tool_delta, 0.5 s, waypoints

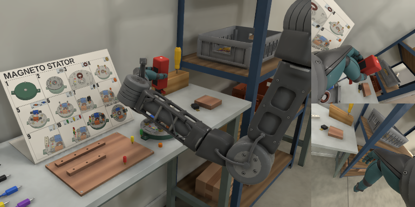R 506 421 1030, 0 100 0, -27 0 96, 86, tips 15 -4 125, 24 97 125, 6 98 125, -10 40 66. L 15 326 980, 75 11 66, 67 -7 -74, 35, tips 8 -23 123, 21 -72 126, 5 -75 126, -12 -78 122. Base. Camera 529, 0 41 91, 100 -1 0

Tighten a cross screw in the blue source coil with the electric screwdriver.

R501500500500500500499t500500500i501500500m500500500r500500500 L506500499501501499485t512455479i499526491m500516496r500507499 B500500500
